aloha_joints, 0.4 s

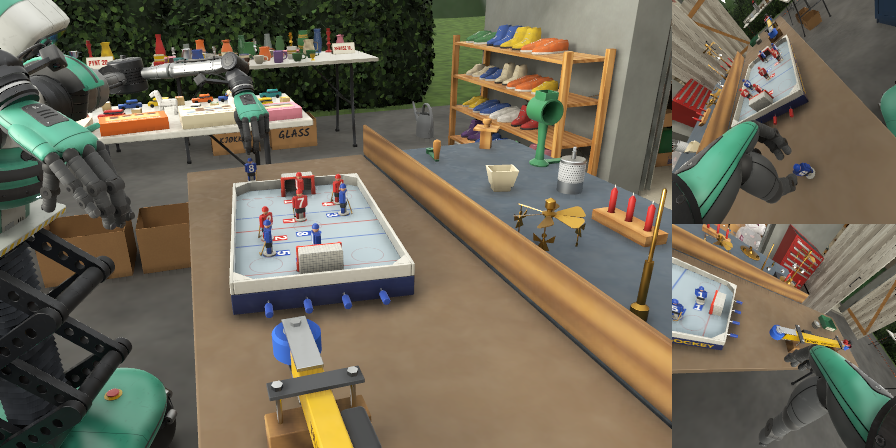R joints 121 93 -76 120 -99 89 -141, 457 -404 227, 0 0 -100, 97 -25 -1, 96, tips 15 -12 123, 21 106 124, 4 106 125, -13 107 122, -28 104 102. L joints 88 92 -68 106 119 -69 -49, 466 365 95, 0 0 -100, -51 86 0, 28, tips 15 -25 124, 23 -69 125, 6 -68 125, -10 -40 66, -21 -39 60. Torso joints 150. Base. Camera 834 -1010 468, -10 91 -39, 100 9 -3
[1.529, 1.604, -1.186, 1.850, 2.075, -1.205, -0.853, 0.29, 0.015, -0.025, 0.124, 0.023, -0.069, 0.125, 0.006, -0.068, 0.125, -0.010, -0.040, 0.066, -0.021, -0.039, 0.060, 2.120, 1.631, -1.324, 2.097, -1.729, 1.558, -2.460, 1.00, 0.015, -0.012, 0.123, 0.021, 0.106, 0.124, 0.004, 0.106, 0.125, -0.013, 0.107, 0.122, -0.028, 0.104, 0.102, 0.150, 0.000, 0.000, 0.000]

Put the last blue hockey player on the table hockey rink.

[1.517, 1.604, -1.195, 1.856, 2.070, -1.184, -0.855, 0.30, 0.015, -0.025, 0.124, 0.024, -0.069, 0.125, 0.006, -0.069, 0.125, -0.010, -0.040, 0.067, -0.021, -0.039, 0.060, 2.120, 1.631, -1.324, 2.097, -1.729, 1.558, -2.460, 1.00, 0.015, -0.012, 0.123, 0.021, 0.106, 0.124, 0.004, 0.106, 0.125, -0.013, 0.107, 0.122, -0.028, 0.104, 0.102, 0.150, 0.000, 0.000, 0.000]
